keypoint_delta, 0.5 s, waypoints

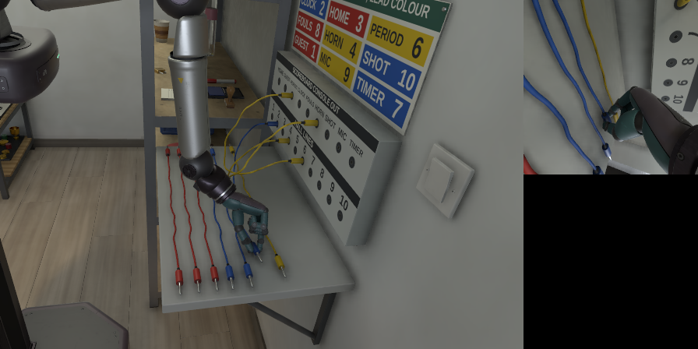R 62 590 666, 27 77 -58, 91 0 41, 0, tips 15 36 124, 16 59 127, 7 44 64, -10 41 57, -22 41 52. Base. Camera 607, 7 51 86, 99 -13 0

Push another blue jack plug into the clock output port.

R463414511510495499499499500t502516495i503480493m500501498r500501499l500501499 B500500500
